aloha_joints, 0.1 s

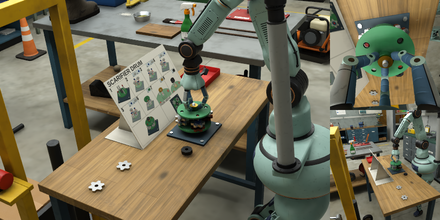R joints -1 7 129 -1 37 -139, 339 8 120, -1 0 -100, -78 62 0, 28, tips 0 -22 145, 19 11 146, -19 11 146. Torso joints 278. Base. Camera -364 1314 975, 47 -73 -50, -86 -51 -7
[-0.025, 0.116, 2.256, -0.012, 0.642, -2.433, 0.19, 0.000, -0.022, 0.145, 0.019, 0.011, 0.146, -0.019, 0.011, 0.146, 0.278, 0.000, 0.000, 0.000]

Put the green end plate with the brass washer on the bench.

[-0.025, 0.102, 2.252, -0.012, 0.659, -2.433, 0.09, 0.000, -0.001, 0.135, -0.007, -0.004, 0.128, 0.008, -0.004, 0.128, 0.278, 0.000, 0.000, 0.000]
